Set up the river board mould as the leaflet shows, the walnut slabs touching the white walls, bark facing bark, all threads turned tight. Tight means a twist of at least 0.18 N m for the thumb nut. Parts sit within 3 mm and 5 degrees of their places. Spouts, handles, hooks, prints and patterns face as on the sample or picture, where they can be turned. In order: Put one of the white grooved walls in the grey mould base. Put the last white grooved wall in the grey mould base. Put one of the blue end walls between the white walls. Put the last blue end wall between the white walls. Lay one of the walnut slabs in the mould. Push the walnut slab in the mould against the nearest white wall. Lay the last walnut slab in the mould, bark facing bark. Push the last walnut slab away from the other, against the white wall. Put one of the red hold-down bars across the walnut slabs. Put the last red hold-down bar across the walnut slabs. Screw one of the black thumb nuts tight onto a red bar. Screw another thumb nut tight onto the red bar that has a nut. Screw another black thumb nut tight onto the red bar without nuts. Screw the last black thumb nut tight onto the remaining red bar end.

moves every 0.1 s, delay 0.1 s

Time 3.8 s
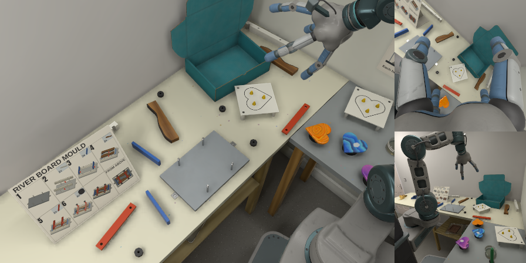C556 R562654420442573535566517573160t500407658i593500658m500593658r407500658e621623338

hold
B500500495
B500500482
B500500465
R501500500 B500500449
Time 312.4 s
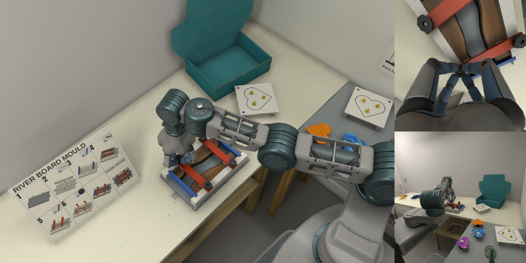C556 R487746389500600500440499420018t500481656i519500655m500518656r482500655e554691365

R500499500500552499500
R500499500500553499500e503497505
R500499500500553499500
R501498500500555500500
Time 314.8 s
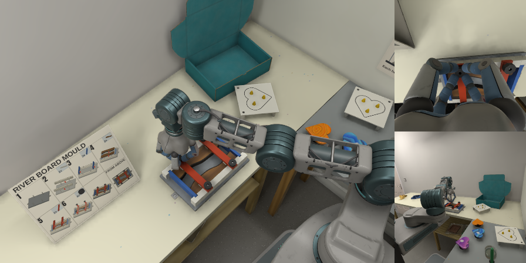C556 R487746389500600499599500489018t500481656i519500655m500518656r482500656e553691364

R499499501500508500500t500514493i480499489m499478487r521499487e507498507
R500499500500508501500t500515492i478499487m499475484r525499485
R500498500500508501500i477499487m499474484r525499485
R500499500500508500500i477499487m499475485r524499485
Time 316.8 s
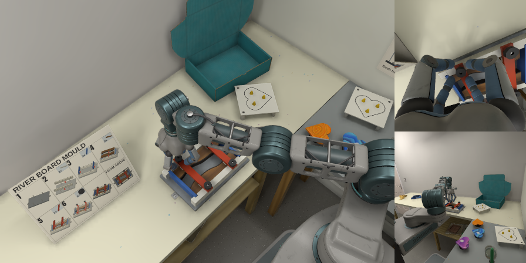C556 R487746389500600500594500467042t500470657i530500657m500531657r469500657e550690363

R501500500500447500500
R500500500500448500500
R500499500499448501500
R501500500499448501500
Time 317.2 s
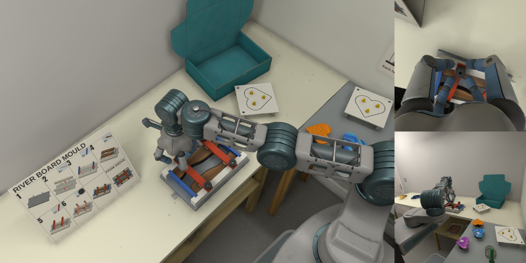C556 R487746389500600500594500534042t500470657i530500657m500531657r469500658e553688364

R501501501500448500500e502503500
R500499500500447500500e498497498
R499499499500447500500
R500500500500451500500
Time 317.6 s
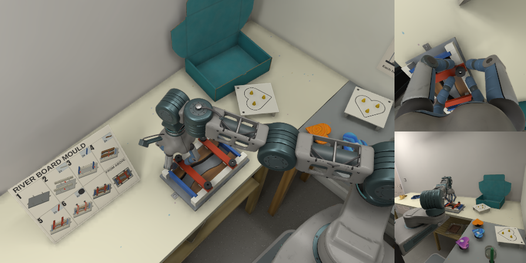C556 R487746389500600500533500594042t500470657i530500657m500531657r469500658e554690365

R501499501500462500500
R500500501500472500500
R500500500500477500500
R500500500500478500500
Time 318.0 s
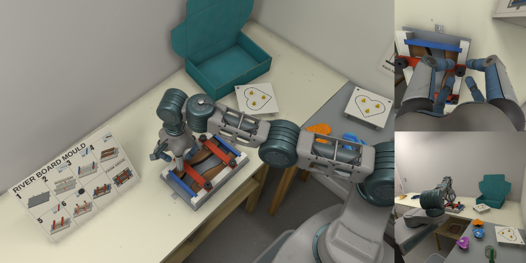C556 R487745389500600500480500598042t500470657i530500657m500531657r469500658e555690367

R500500500500470500500
R500500500499458500500
R500500500499450500500
R500500500500448501500
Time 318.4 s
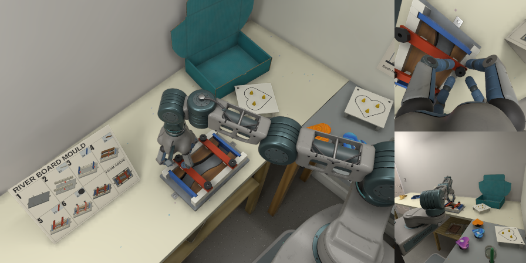C556 R487745389500600500434500575042t500470657i530500657m500531657r469500658e555689369

R500501500500447501500
R500500500500448500500e500497495
R500500500500448499500
R501499499500446500500
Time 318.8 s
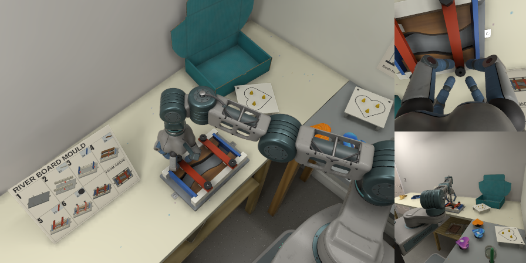C556 R487746389500600500400500507042t500470657i530500657m500531657r469500658e555689370

R500500501500447500500e500498495
R500500500500448500500
R500499497500446500500
R500500501500447500500
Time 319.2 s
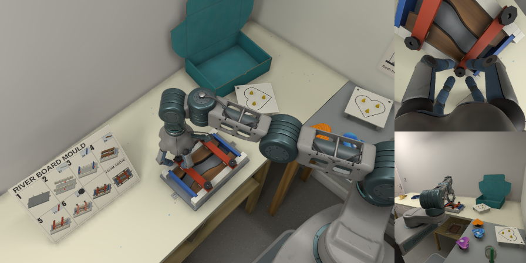C556 R487745389500600500425500434042t500470657i530500657m500531657r469500658e556688370

R500501501500448500500
R500500499500448501500e501501495
R500500500500447501500
R501499500500447500500t500501500m500499500r501500500
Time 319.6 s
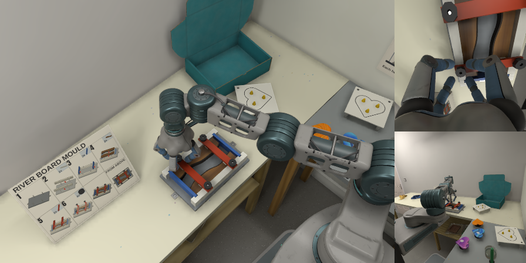C556 R487746389500600499483499401042t500470657i530500657m500531657r469500658e555689371

R500500501500448500500t500511500i489500500m500488500r512500500e500501495
R500501500500448500500r512500500
R502498498500460501500t500510500i489500500m500489500r511500500
R500500501500482501500t500505498i493500497m500493497r508500496e501498489
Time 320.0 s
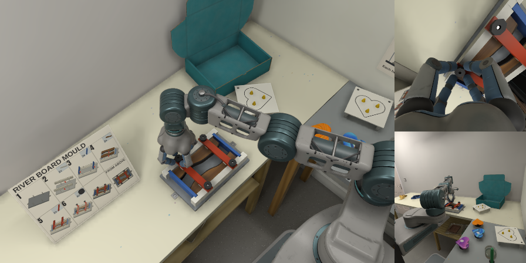C556 R487746389500600499558499419026t500478658i524500657m500523658r477500658e555688371

R499500500500496500500t500510494i485500491m500485491r517500490
Rt500515490i476500485m500474483r526500483
Rt500517490i476500485r526500484
Rt500515492
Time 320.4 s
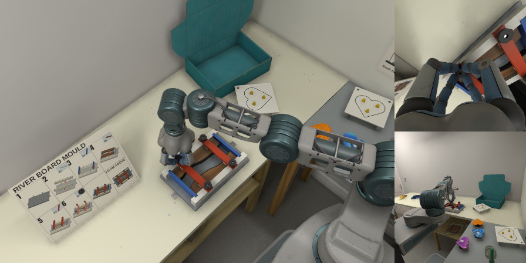C556 R487746389500600499571499430018t500482656i519500656m500519656r481500656e556686369

R500498500501515500500t500512494i481500489m500480488r521500488
R500498500500537500500t500509496i485500492m500484491r516500491
R500498500500551500500t500510495i483500491m500482490r518500490
R500498500500555500500t500512494i480500489m500479488r521500488
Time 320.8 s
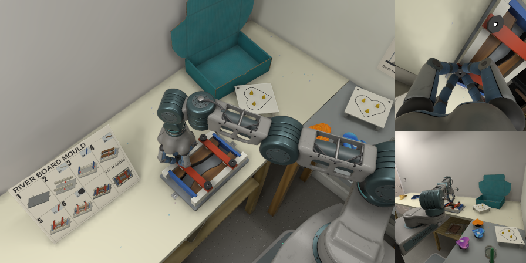C556 R487746389500600500551500414018t500481656i519500656m500519656r481500656e556687368

R500498500500555500500t500514492i478500487m500477486r524500486
R500498500500555500500t500515492i477500486m500476485r525500485
R500498500500555500500e500482500
R500498500500555500500
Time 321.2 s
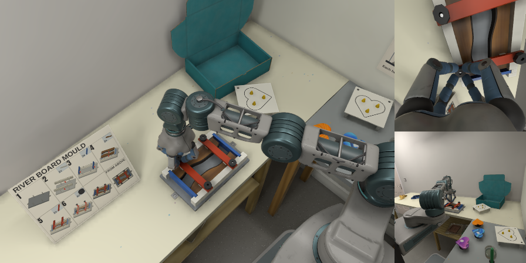C556 R487746389500600500463499407018t500482656i518500656m500519656r481500656e556683367

R500498500500555499500
R500498500500555499500
R500498500500555500500e499500500
R500498500500555500500
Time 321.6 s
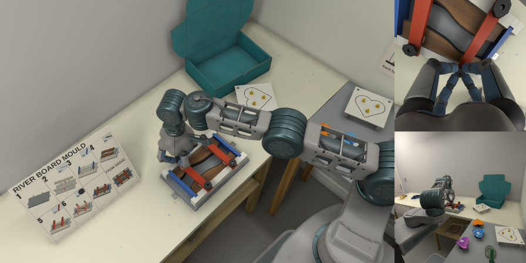C556 R487746389500600500407500463018t500481656i518500656m500518656r481500656e556677367

R500498500500554500500
R500498500500554500500
R500498500500555500500e501500500
R500498500500555500500
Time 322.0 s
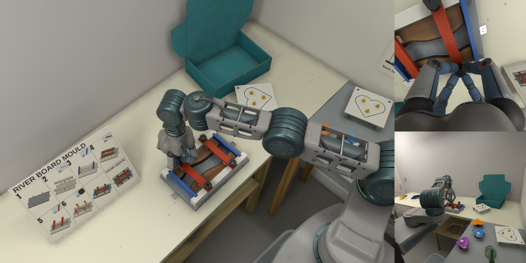C556 R487746389500600500409500541018t500481656i518500655m500518656r481500656e556677366

R500498500500555500500
R500498500500555500500
R500498500500555500500
R500498500500555500500e500500501
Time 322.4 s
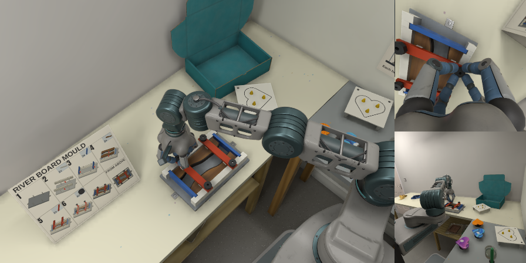C556 R487746389500600500458500591018t500481656i518500655m500518656r481500656e555676366

R500498500500555501500
R500498500500555501500
R500498500500555500500
R500498500500555500500e499499500
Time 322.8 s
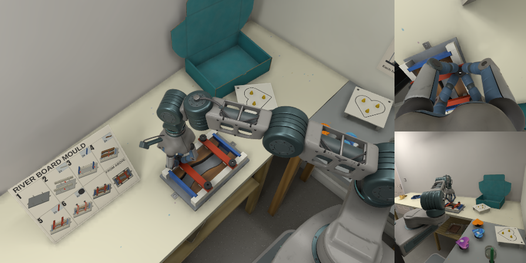C556 R487746389500600500547500589018t500481656i518500655m500518656r481500656e556676367

R500498500500546500500
R500498500500533500500
R500498500500523500500t500509496i485501492m500484492r517501491
R500498500500519501500t500511495i482501490m500481490r520501489
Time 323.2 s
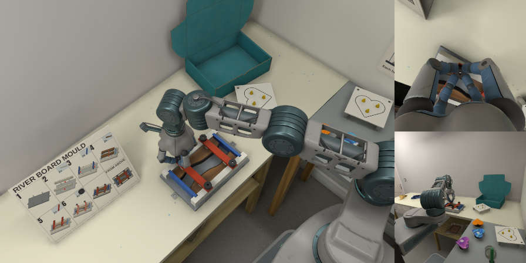C556 R487746389500600500588500547018t500481656i518500655m500519656r481500656e555676367

R500498500500519501500t500513493i479501487m500478487r523501486
R500498500500519500500t500515492i476501486m500475485r525501485
R500498500500516500500i476501486r525501485
R500498500500511500500i476501486r525501485e500502500
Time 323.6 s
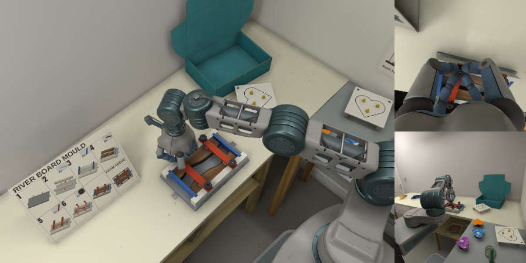C556 R487746389500600500598500522018t500481656i519500656m500519656r481500656e556675367

R500498500500508500500i476501485r525501484
R500500500500500500500
hold
hold
